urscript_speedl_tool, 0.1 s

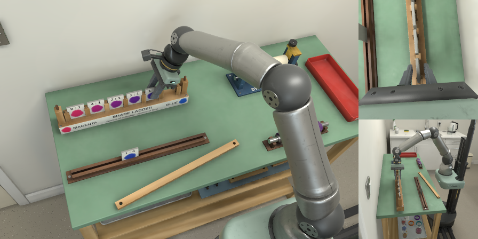R -5 857 673, -37 92 -14, -35 0 94, 28. Base. Camera 940, 8 83 55, 100 -10 0

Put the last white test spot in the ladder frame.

speedl(in_tool([0.030, 0.000, -0.072, 0.00, 0.00, 0.00]), a=5)
rq_move(190)
set_base([0.000, 0.000, 0.00])
